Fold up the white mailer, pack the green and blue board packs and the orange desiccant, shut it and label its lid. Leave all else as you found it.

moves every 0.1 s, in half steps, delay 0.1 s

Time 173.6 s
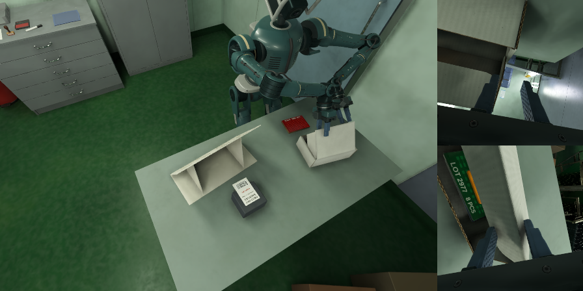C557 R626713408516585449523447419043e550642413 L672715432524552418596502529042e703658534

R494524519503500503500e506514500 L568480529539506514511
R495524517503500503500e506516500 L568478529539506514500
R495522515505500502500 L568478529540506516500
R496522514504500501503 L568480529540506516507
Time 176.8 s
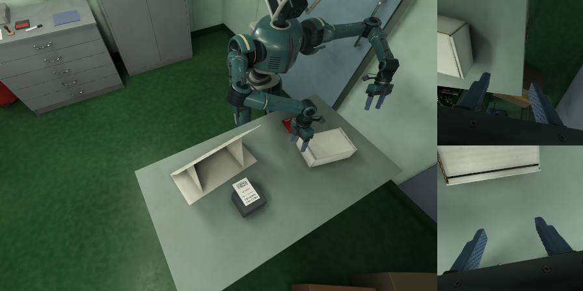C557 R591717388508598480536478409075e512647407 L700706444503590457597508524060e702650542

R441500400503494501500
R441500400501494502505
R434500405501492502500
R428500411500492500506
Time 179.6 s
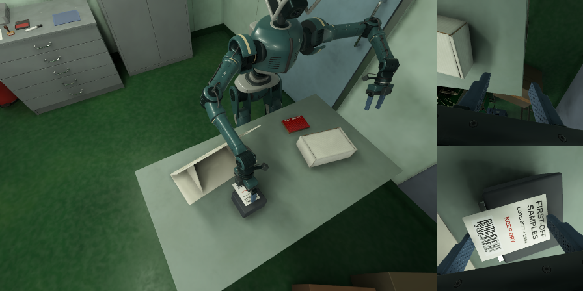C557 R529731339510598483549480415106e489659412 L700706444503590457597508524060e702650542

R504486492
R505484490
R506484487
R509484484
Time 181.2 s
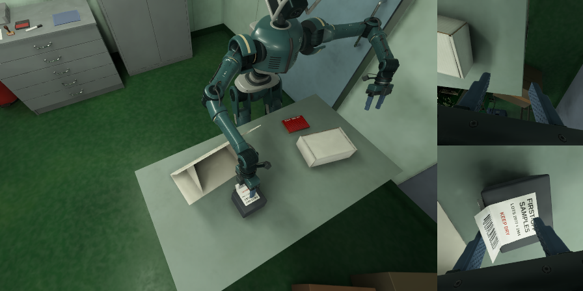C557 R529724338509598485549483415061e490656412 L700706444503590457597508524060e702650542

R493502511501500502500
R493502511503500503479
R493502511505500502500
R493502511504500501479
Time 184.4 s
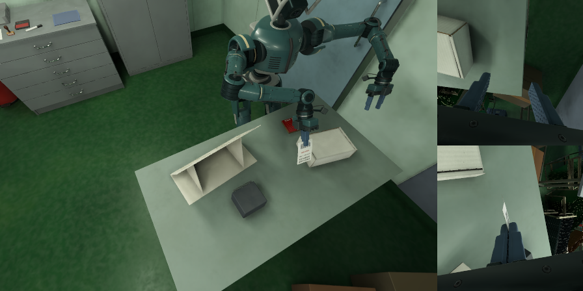C557 R599699384519581444530441425000e515640407 L700706444503590457597508524060e702650542

R587518571482506492500
R587516571482506492500
R587516571482504492500e617510520
R587518571483504493500e619514530
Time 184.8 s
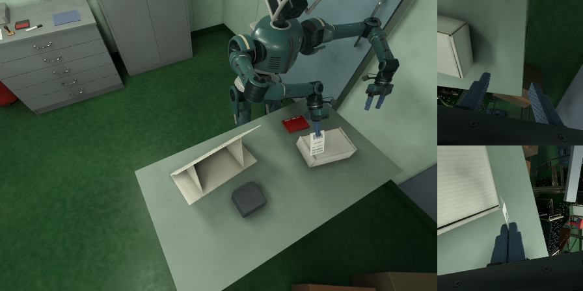C557 R618702400521571433523430433000e539643409 L700705444503590457597508524060e702650542

R587518571485506493500e618520541
R582522569485506493500
R560536549487502494500
R533552527
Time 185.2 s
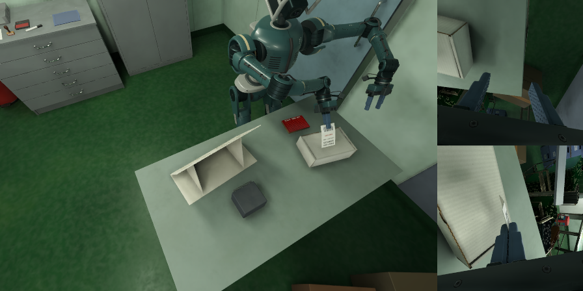C557 R635708413522562425518422440000e562648418 L700706444503590457597508524060e702650542

R511552507497500499500
R504540499
R501522497
hold
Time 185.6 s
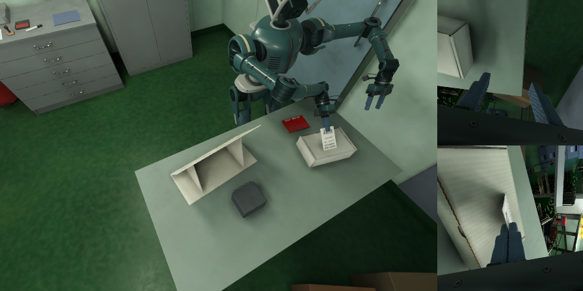C557 R636716414522561424517421441000e565653420 L700706444503590457597508524060e702650542

hold
hold
R497512499
R496524499502500499500
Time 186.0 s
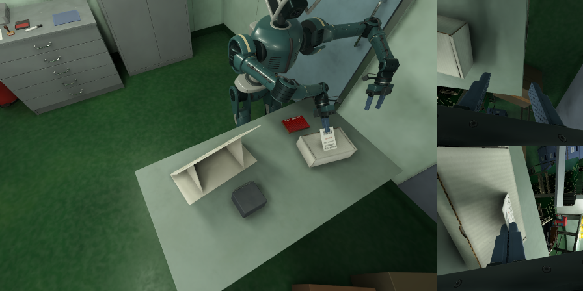C557 R636717414522561424517421441000e565654419 L700706444503590457597508524060e702650542

R497532499
R499532498
R500528500
R500522500500500500515
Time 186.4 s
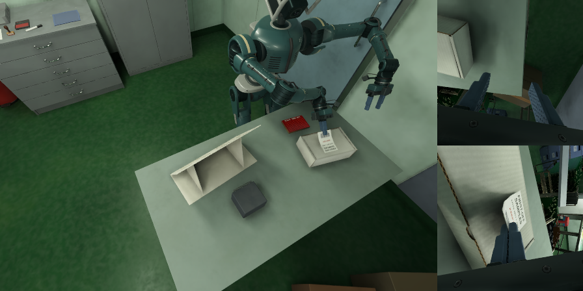C557 R636724414522562424517421441000e565658420 L700706444503590457597508524060e702650542

R500514500
R500504500
hold
R499498503
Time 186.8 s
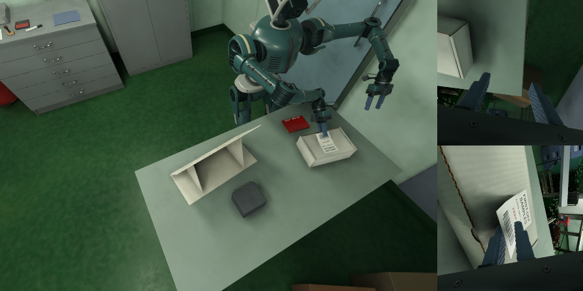C557 R636725414522562424517421441015e566659420 L700706444503590457597508524060e702650542

R496488512
R494476524
R489464536
R491462533500500500493
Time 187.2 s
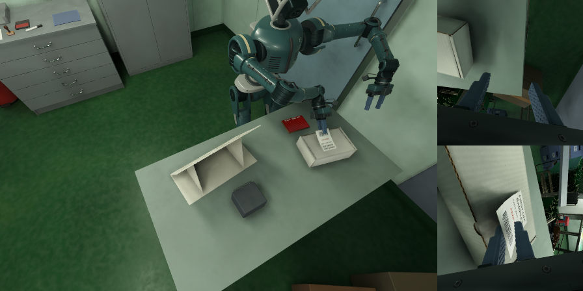C557 R634721419522562425517421441015e566656420 L700706444503590457597508524060e702650542

R501472491
R516488443501500502492
R522508420503500501500
R524522417503500501495
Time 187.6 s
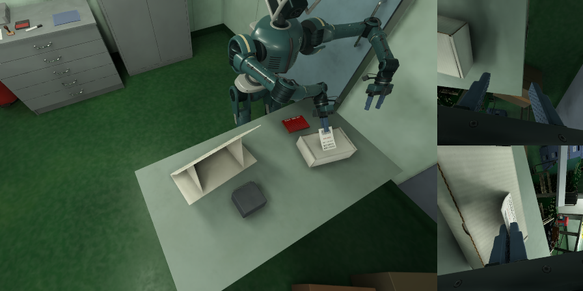C557 R637718410522563425517422440003e564654419 L700706444503590457597508524060e702650542

R522528420504500501500
R521528427
R513528453
R506530481
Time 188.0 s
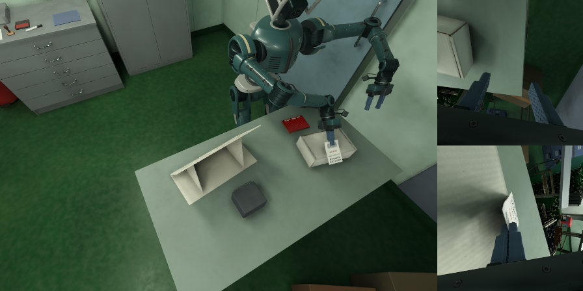C557 R641724396521564426518423438000e563658418 L700706444503590457597508524060e702650542

R503532497
R500532500
R501524502
R499520503
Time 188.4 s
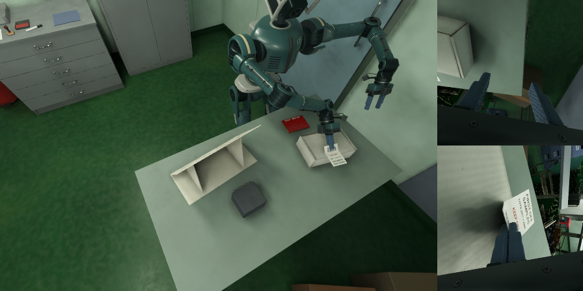C557 R641727395522562425517422440000e564661419 L700705444503590457597508524060e702649542

R499504504
R498492511
R490490538
R483498559
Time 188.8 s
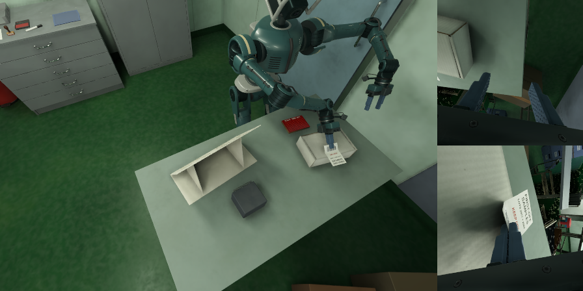C557 R640726398521564426518423439000e563659418 L700706444503590457597508524060e702650542

R486518545
R495530517
hold
R500518500
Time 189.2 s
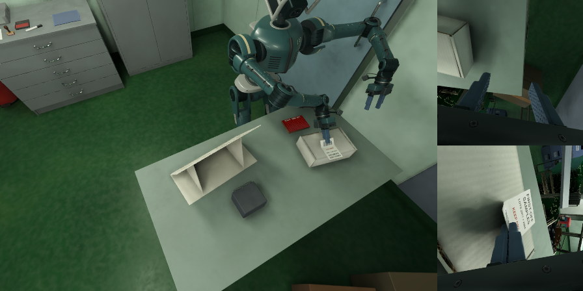C557 R638727404522562425517422440000e564661419 L700705444503590457597508524060e702650542

R499504503
R497490510
R490490538505500502500
R482496557
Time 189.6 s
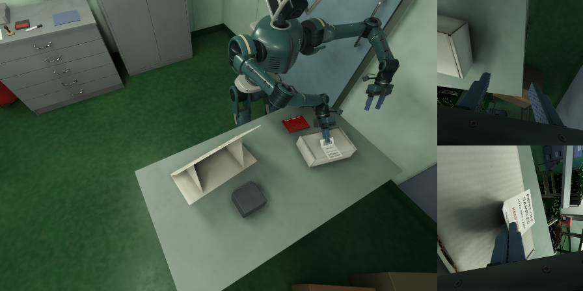C557 R637726407521564426518423439000e564659419 L700706444503590457597508524060e702650542

R486518545
R495530521
R499522503
R499518503
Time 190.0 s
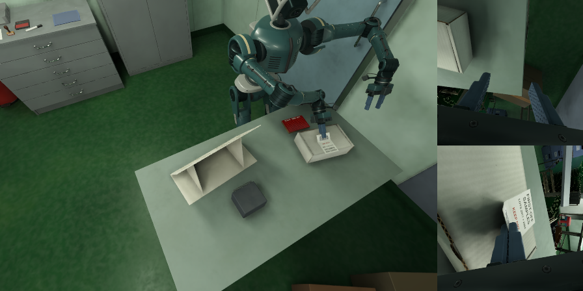C557 R636727413522562425517421440000e565661420 L700705444503590457597508524060e702649542

R499504504
R498484511507500502523
R490460538
R482440562503500501540
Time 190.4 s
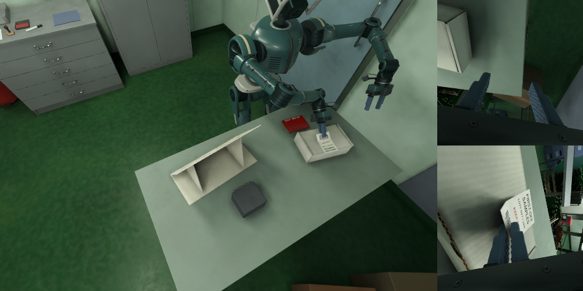C557 R635723416521564426517423439014e565658419 L700706444503590457597508524060e702650542

R478436576503500501532
R479438573500500500537
R484448561
R487460547e515466514
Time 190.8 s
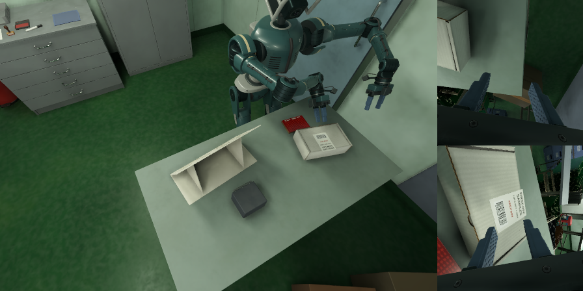C557 R631711431522564426518423438050e567653421 L700706444503590457597508524060e702650542

R492478526e513470512
R497492510
hold
hold
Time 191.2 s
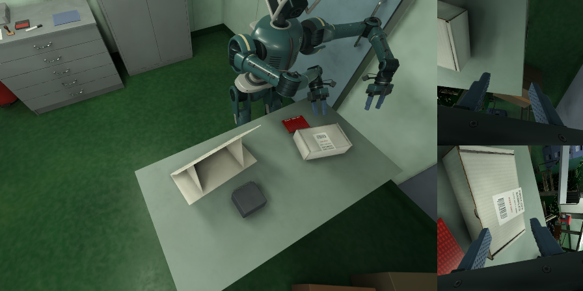C557 R630708435521564426518423438060e569649423 L700706444503590457597508524060e702649542

R493508487503496501491 L478502487502514499504
R486516473505490502477 L456506471504532499511
R476522457505486502500 L433508456506546500500
R474526452505484502473 L420510448506556500506
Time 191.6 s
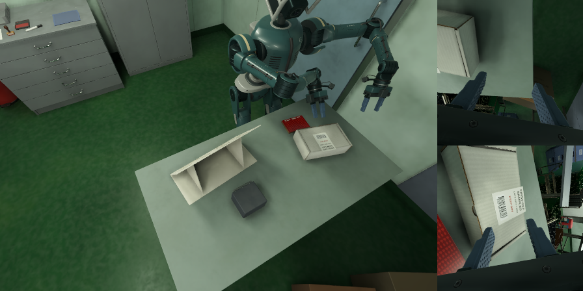C557 R627711430525566429522425438040e563648418 L692707439495592460600507504071e702648535

R472528451508482504500 L415512445508560499500
R472528451508482504478 L415512447508560499507
R471528449508482504500 L415512447508560499500e485490404
R472528451508484504486 L415512447506560500506e478492402
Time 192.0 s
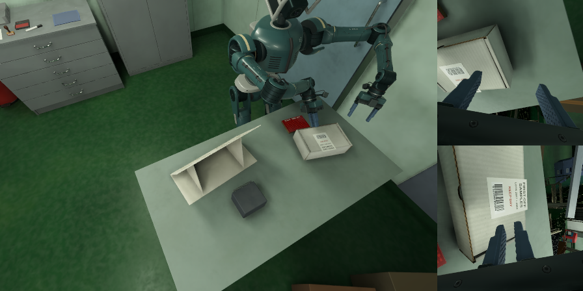C557 R621717419532571437533429437009e549648411 L674709427480594472592508461084e701646515

R476530456505486502500 L418514449508560499500e470498398
R484534461505488502500 L419518450509560501506e464510398
R492536471 L419522450506560500500e455516397
R500534481 L421522450506560500507e445518399
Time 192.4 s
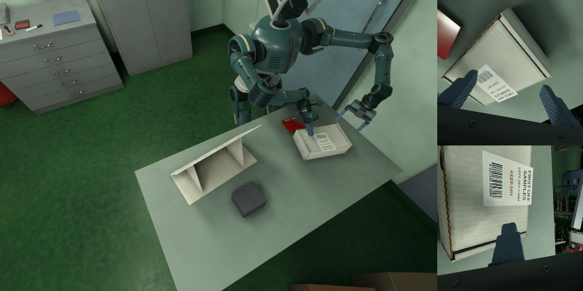C557 R617724411536573442539432438000e539650408 L656713416471595489565512425096e693647493

R501528491 L423524451508558499500e435522402
R501522497 L426524452506556500503e425522403
R500516500 L435522460504550501500
R500510500500498500500 L451516469504538499500
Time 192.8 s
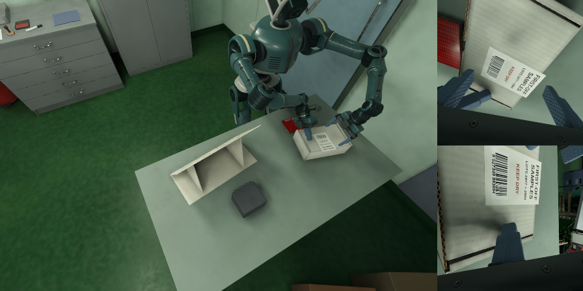C557 R617728410536573442539432438000e540653408 L640718406470595507530516406106e677652473

R500508500 L474508482502520499500
hold
hold
hold
